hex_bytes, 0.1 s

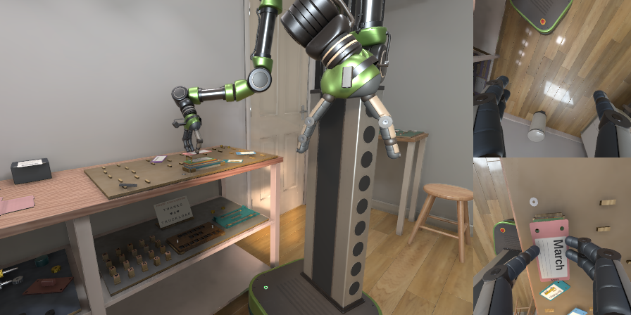R -193 192 1029, 0 100 0, -67 0 75, 39, tips 0 -28 146, 12 28 147, -12 28 147. L 191 82 423, 0 100 0, 87 0 -48, 126, tips 0 75 145, 12 -74 147, -12 -74 147. Base. Camera 295, -1 22 98, 100 3 0

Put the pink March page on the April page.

7F87FA809800800800CE7800800800800800800800800800800800800800800800000800800800800800800800800800800800800
